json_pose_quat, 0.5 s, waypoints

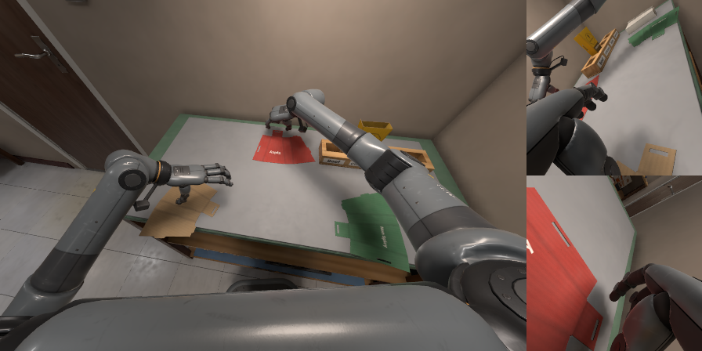R 767 -98 47, 40 -6 -91, 28 96 6, 45, tips 17 5 121, 27 89 124, 6 44 75, -13 40 67. L 417 167 73, 5 -15 -99, -34 93 -16, 96, tips 17 36 106, 32 -129 106, 6 -131 107, -20 -131 104. Base. Camera 123 -3 561, 59 -2 -81, -4 -100 0
{"right": {"position": [0.767, -0.098, 0.047], "rotation": [0.209, 0.145, 0.967, -0.002], "gripper": 0.045, "thumb": [0.017, 0.005, 0.121], "index": [0.027, 0.089, 0.124], "middle": [0.006, 0.044, 0.075], "ring": [-0.013, 0.040, 0.067]}, "left": {"position": [0.417, 0.167, 0.073], "rotation": [0.013, -0.173, 0.982, -0.078], "gripper": 0.096, "thumb": [0.017, 0.036, 0.106], "index": [0.032, -0.129, 0.106], "middle": [0.006, -0.131, 0.107], "ring": [-0.020, -0.131, 0.104]}, "base": [0.000, 0.000, 0.000]}

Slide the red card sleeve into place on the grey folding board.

{"right": {"position": [0.767, -0.100, 0.013], "rotation": [0.209, 0.141, 0.968, -0.001], "gripper": 0.037, "thumb": [0.017, 0.009, 0.114], "index": [0.027, 0.083, 0.116], "middle": [0.006, 0.043, 0.075]}, "left": {"position": [0.417, 0.167, 0.074], "thumb": [0.017, 0.037, 0.106], "index": [0.032, -0.129, 0.107], "middle": [0.006, -0.130, 0.108], "ring": [-0.020, -0.130, 0.104]}}
